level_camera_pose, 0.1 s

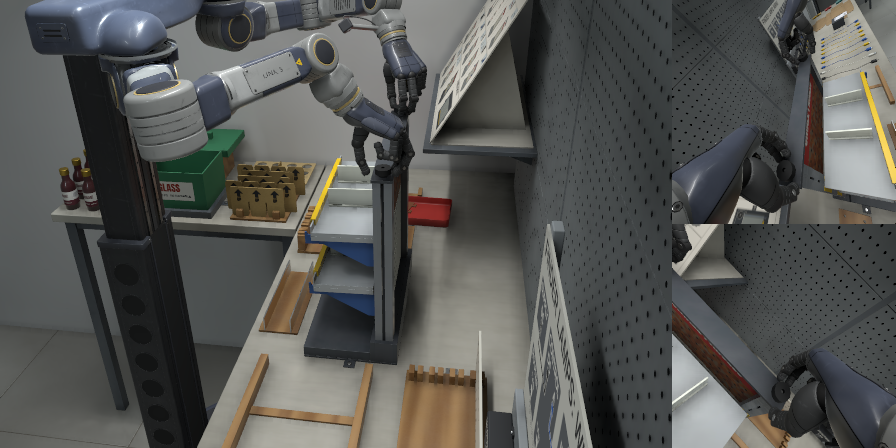R 62 502 1080, 0 100 0, 100 0 5, 38, tips 15 20 124, 24 73 126, 6 73 125, -10 40 66, -21 39 59. L 120 502 1394, 0 100 0, -39 0 92, 36, tips 15 -21 124, 24 -73 125, 6 -72 125, -10 -41 66, -22 -39 59. Base. Camera 912, -2 50 87, 100 4 0
R515626520500600500600500505038t500500500i500500500m500500500r500500500l500500500 L530626599500600500461500592036t500500500i500500500m500500500r500500500l500500500 B500500500

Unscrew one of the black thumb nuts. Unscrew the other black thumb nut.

R516626520500600500593500463038l501500499 L530626599500600500502500600036r500500499
